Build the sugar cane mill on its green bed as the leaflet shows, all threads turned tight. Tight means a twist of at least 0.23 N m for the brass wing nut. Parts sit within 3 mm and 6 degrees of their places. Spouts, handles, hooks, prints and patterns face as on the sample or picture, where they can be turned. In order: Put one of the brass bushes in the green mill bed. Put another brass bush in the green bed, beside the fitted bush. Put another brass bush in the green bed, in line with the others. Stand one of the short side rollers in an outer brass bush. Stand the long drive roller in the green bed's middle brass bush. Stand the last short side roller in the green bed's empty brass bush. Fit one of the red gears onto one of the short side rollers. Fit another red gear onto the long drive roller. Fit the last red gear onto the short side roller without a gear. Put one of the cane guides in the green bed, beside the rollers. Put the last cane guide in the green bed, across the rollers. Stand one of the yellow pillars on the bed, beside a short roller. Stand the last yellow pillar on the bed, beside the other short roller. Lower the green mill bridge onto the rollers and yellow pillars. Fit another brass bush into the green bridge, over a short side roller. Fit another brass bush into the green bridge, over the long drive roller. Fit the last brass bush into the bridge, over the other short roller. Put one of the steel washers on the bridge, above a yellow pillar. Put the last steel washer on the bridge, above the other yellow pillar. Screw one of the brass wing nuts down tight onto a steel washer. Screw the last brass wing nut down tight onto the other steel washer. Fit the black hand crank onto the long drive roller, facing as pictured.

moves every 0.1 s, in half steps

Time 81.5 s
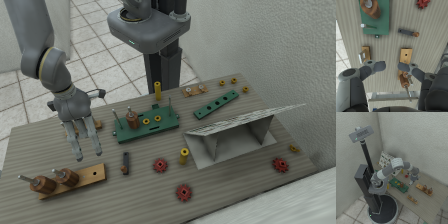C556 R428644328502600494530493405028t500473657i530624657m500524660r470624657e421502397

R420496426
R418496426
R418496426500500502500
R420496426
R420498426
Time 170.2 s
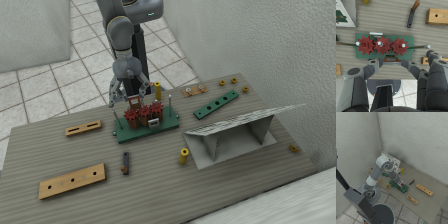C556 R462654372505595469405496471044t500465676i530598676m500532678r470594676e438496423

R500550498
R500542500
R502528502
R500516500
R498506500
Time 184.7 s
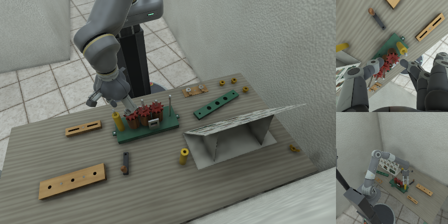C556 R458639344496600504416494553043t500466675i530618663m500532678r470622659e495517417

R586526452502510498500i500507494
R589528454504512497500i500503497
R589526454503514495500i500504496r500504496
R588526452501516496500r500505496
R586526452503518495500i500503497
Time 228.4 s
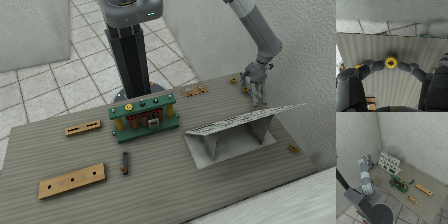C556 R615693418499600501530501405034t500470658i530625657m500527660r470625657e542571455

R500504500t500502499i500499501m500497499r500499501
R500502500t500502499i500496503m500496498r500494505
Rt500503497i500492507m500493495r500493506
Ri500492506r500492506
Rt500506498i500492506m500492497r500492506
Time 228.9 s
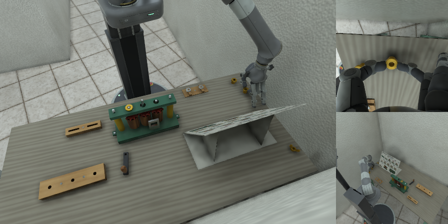C556 R615694418500600501530501405024t500475658i530618663m500522659r470618662e541571455

R500498500i500492506r500492506
R498488500i500492505m500491497r500492505
R496474499t500506497i500492505r500492505
R480464492t500507497i500492505m500490496r500492505
R460460483i500492505r500492505e493434505
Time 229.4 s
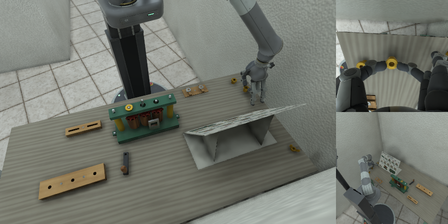C556 R613690417500600501530501405024t500475658i530606671m500522660r470606670e541565455

R438456474i500492504r500492505
R420452469r500492504
R411452464
R411456464i500496502
R412458466r500498501
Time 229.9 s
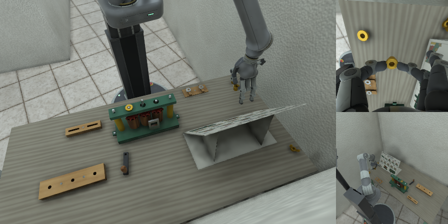C556 R595679409501600501530500405023t500475658i530598675m500522660r470596676e534541452

R412458466
R411456462
R411458462
R409460463
R410460465
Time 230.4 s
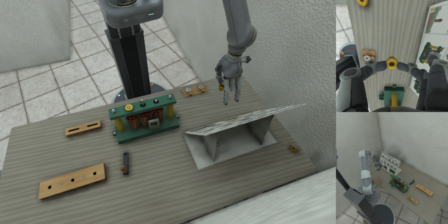C556 R570667400501600501530501405023t500476658i530595677m500522660r470595676e522523446

R411460464
R411460464
R409460463500498502500
R410460465
R411460464e455462490
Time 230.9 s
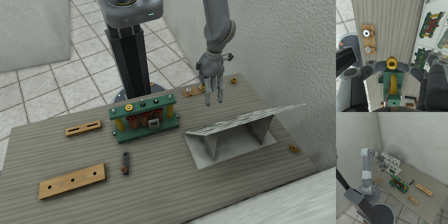C556 R542655389500600501531500405023t500476658i530595677m500522660r470595676e508509440

R411460464
R411460464
R409460463
R410460465
R411460464
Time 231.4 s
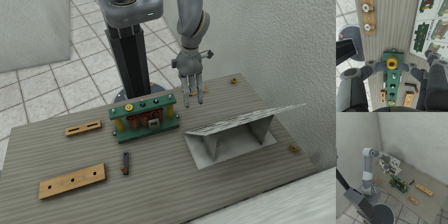C556 R520645380500600501531501405023t500476658i530595677m500522660r470595676e493500438

R411460464
R409462463
R407466463
R409470463500500502500
R409474463
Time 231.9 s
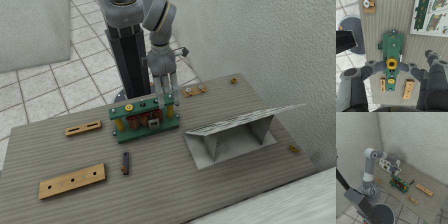C556 R492634369500600501531501405023t500476658i530595677m500522660r470595676e480494436

R410480465
R422496468
R440512477
R467524486
R487524494
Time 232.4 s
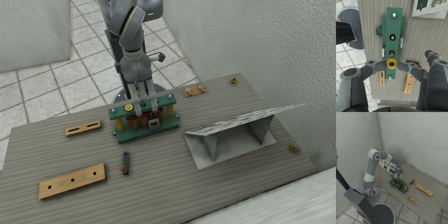C556 R474634362500600501531501405023t500476658i530595677m500522660r470595676e473495430

R498514498
hold
hold
hold
hold
R498508502t500510495i500502499m500484491r500502499
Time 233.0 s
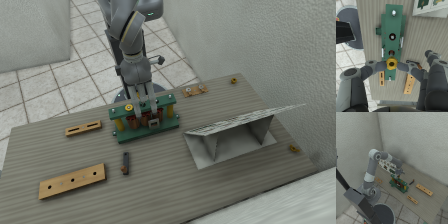C556 R474637361499600501531501405023t500476658i530595677m500522660r470595676e473496429

R498516502498500498500t500514493m500478487
R498520502i500501499r500501499
R498518502m500477487r500499500
R500516500t500515492i500499500e509510492
R500516500
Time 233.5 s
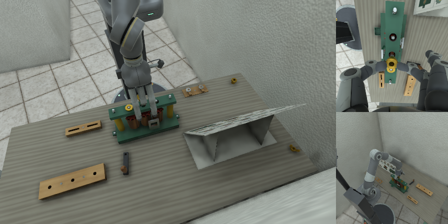C556 R473642362500600500531500405023t500475659i530595676m500522660r470595676e474498426

R500518500
R500520500
R500520500
R500516500
R500516500
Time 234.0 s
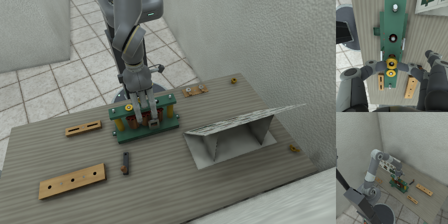C556 R473647362500600500531500405023t500475659i530595676m500522660r470595676e475500423

R500516500
R500516500
R500516500
R500518500
R500522500
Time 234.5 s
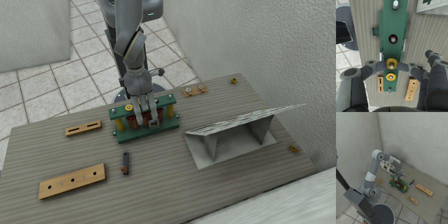C556 R473651362500600500531500405023t500475659i530595676m500522660r470595676e475503420

R500530500
R500536500
R500534500m500478489
R498528500
R498526502
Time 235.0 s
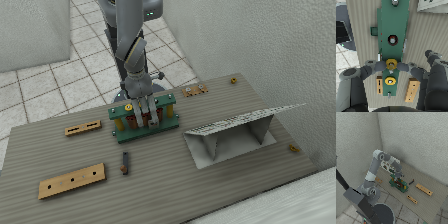C556 R473656361500600499531499405024t500475657i530595676m500522659r470595676e476505417

R498524502
R500510502
R500498502
R500494502
R498494502
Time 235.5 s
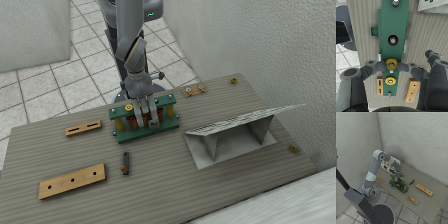C556 R473655362500600500531500405023t500475659i530595676m500522660r470595676e476505418

R500498500
R500500500
R500502500
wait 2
Rt500508496m500488494
R500498500t500500499m500499500
R498492500t500498500m500501500
R498484498t500497500m500503500
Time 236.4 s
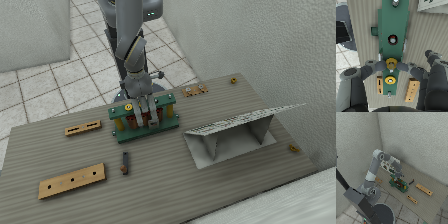C556 R473654362500600500531500405024t500475659i530595676m500522660r470595676e475504419

R499478496502500500500t500495500m500505500
R499480496t500495500i500513493m500505500r500513493
Ri500520489r500517491
R500498500i500520488r500517490
Ri500517488r500515490
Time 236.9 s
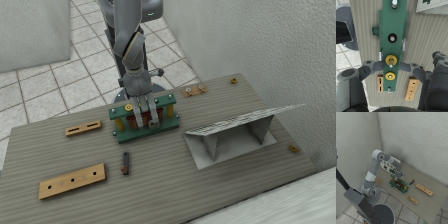C556 R473651361500600501531501405034t500470658i530612667m500527660r470610668e475503420

Rt500500499i500511491r500513490
Rt500506500i500508493m500495500r500511491
Rt500506500r500506495
R500502500m500495500
R500504500t500503500m500495500
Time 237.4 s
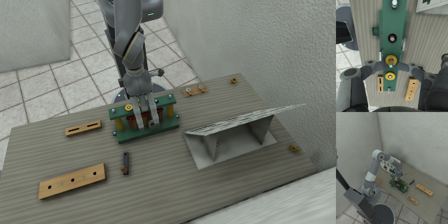C556 R473651361500600501531501405025t500475658i530624657m500523660r470624657e475503420

R500504500t500502500m500495500
R498506500t500503500
R498508500t500504500
R500510500t500500499m500499499
R500512500t500502498i500498502m500495498r500498502
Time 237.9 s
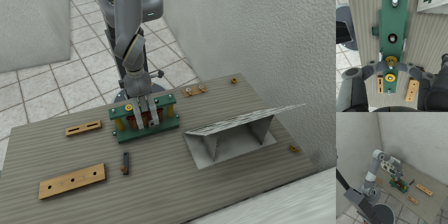C556 R473653361500600501531501405017t500478658i530624657m500518660r470625657e475504419

R500512500t500502500i500500501m500499500r500501500
R500510500t500502499i500499501m500497499r500499501
R500510500t500502501i500501500m500502501r500501499
R500512500t500501501
R500516500m500503502
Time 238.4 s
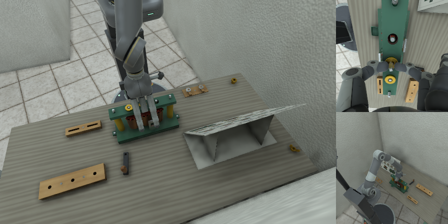C556 R473655361500600501531501405013t500480657i530624657m500516658r470623659e475505418

R500520500
R502524500t500500501i500499501m500500501r500501499
R502528500t500501501i500495504m500496500r500499501
R502532500t500504500i500493506m500492499r500495504
R500536500t500507499i500493506m500487496r500493506
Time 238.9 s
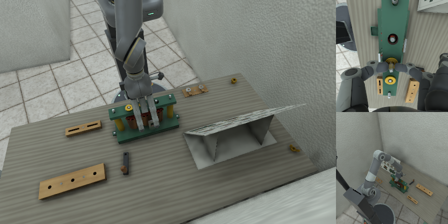C556 R473655361500600500531500405013t500480654i530621660m500516656r470621660e475505417

R500540500t500510498i500492506m500484494r500491507
R501500496i500492506m500487496r500492506
Ri500492506r500493505
Rt500509498i500492505m500487494r500494504
Ri500492505m500486494r500495503
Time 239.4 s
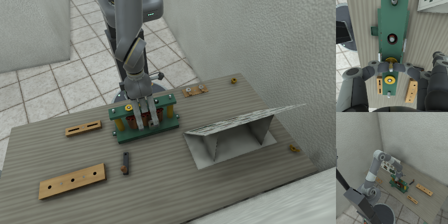C556 R473655361500600501531501405006t500483655i530609669m500512657r470610669e475505417

Ri500493504r500496503
Ri500493504m500486493r500496502
R500502502t500505498i500498501m500492496r500498501
R500492502t500501500i500503498m500499500r500502498
R500482500t500499500m500501500r500501499
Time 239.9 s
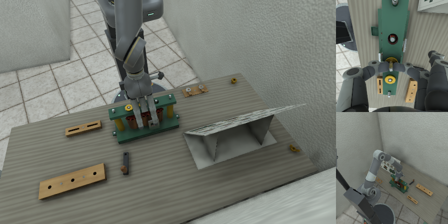C556 R473654361500600501531501405006t500483656i530603673m500512658r470601675e475505418

R500474500t500497499m500503499r500501499
R500476502t500496500m500504499
Rt500492501i500505497m500508500r500513492
R500498500t500490502i500512492m500512502r500516490
Ri500514490r500522485
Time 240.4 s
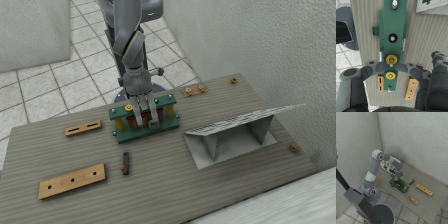C556 R473650361500600501531501405021t500476656i530610668m500520658r470605672e474502421

Ri500512491m500507502r500513490
R500500500t500497501i500508493
Ri500505496r500507494
Ri500503497r500507494
Rr500506495
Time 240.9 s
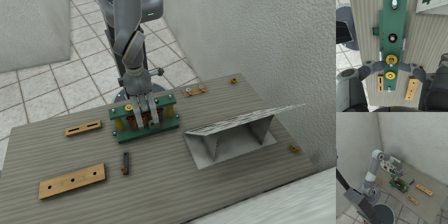C556 R473650361500600501531501405033t500470658i530625657m500527660r470621660e475502421

R500494500
R502482500i500504496
R509470506i500505496
R525462515
R548466527i500504496
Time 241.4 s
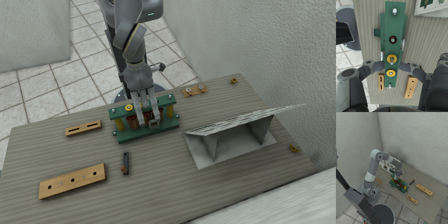C556 R476644363500600501531500405034t500470658i530623658m500527660r470625657e475499425

R569480541i500501499
R583498549
R588510552
R590518552
R588524552
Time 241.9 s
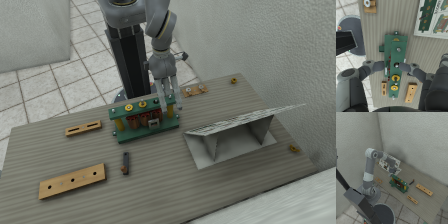C556 R495643374500600500531500405034t500470658i530625657m500527660r470625657e484497435

R587526550500500500500
R587530550
R587532550
R585532550
R586532552e556524526
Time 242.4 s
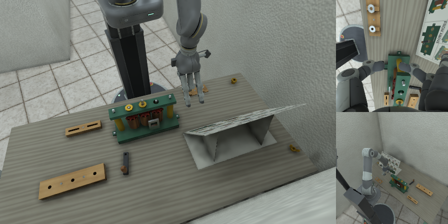C556 R519651388499600501531501405034t500470658i530625657m500527660r470625657e497501440

R585530550
R587530550
R585532549
R583532551
R585532550
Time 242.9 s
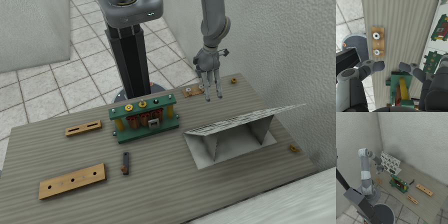C556 R546661404499600501531501405034t500470658i530624657m500527660r470625657e512510448

R585532550
R585532550
R585530550
R585532549
R585532549
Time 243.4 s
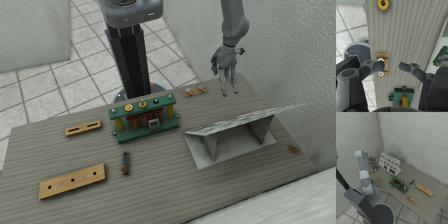C556 R567669416499600501531501405034t500470658i530624657m500527660r470625657e526522457

R585534549
R585534549
R583536551
R581536547
R574536543
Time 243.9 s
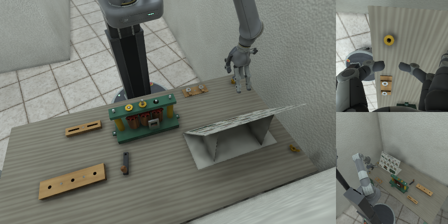C556 R593680431499600501531501405034t500470658i530624657m500527660r470625657e536538466

R556534534
R532530520
R516520507
R504508501
R500502500
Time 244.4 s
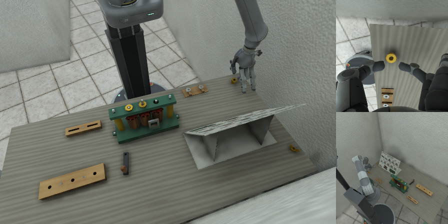C556 R602686436499600501531501405034t500470658i530624657m500527660r470625657e540547468

hold
hold
hold
R500508500
R500516502500502500500
R500526500
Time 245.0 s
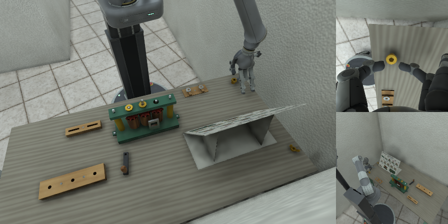C556 R602689437500600501530501405034t500470658i530624657m500527660r470625657e540549468

R500530500
R500526500
R500518500t500505500m500496500
R498510498t500512500m500489500
R500504498t500502499i500499501m500498499r500499501
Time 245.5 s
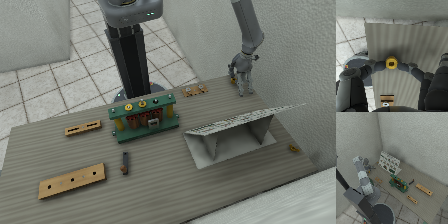C556 R602694437500600501530501405026t500474658i530624657m500523660r470625657e542553468

R500500500t500502498i500496504m500496498r500495504
Rt500503497i500493506m500492495r500493506
Ri500492507r500493506
Rt500506498i500490507m500491496r500492506
R500498500i500493505r500492506
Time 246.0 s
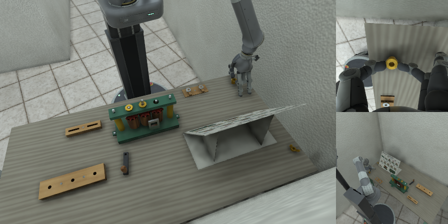C556 R602694437500600501530501405026t500474658i530615666m500523659r470617664e542553468

R500488498i500494504r500492506
R495474497i500492505m500490496r500492505
R479464488t500507497r500492505e491464504
R460458475
R440454463i500495503r500494503
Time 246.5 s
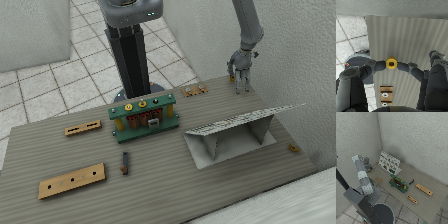C556 R596686433500600500530500405026t500474658i530604672m500523660r470604672e539546467

R426452453
R419454451
R419454449r500496502
R417456449r500496502
R416458447
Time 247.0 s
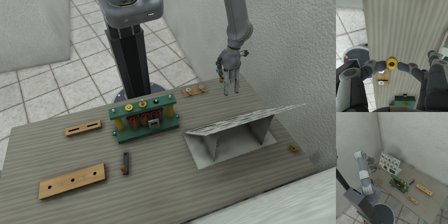C556 R573674419501600501530500405026t500474658i530601674m500523660r470598675e529527458

R417458449
R417458449r500498501
R417458449
R416458447
R416458447
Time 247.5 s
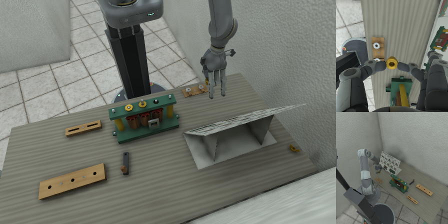C556 R550662404501600500530500405026t500474658i530601674m500523660r470596676e515513449

R415458450
R417460449
R416460447
R416458447
R416458447500500502500e457472486
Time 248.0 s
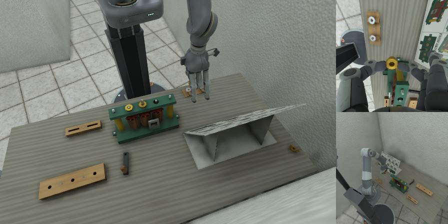C556 R527651390500600501530500405026t500474658i530601674m500523660r470596676e500503442

R415460450
R417462449
R414464448
R414466446
R414472446
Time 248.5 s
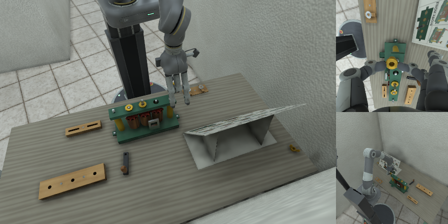C556 R503641375500600501530501405026t500474658i530601674m500523660r470596676e487496437

R416480447
R428496455
R444510464
R468520480
R486524491
